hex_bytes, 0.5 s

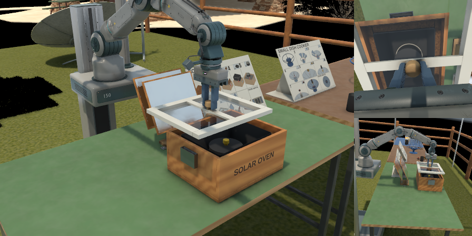R 100 397 1058, 0 100 0, -62 0 79, 29. Base. Camera 656, -1 39 92, 100 2 0

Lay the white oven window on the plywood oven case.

58B7147B1800800800FFA800800800
